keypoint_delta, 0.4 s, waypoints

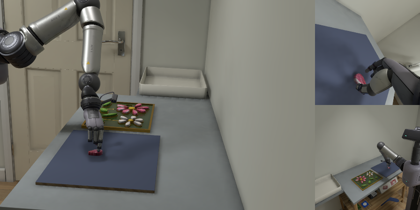R -163 480 1083, 0 100 0, 29 0 -96, 23, tips 13 15 104, 13 64 105, 5 36 62, -8 34 55. Base. Camera 520, 2 30 95, 100 -5 0

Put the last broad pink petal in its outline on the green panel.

R500511500500501496500501506t500502500i500498500m500500500r500500500 B500500500
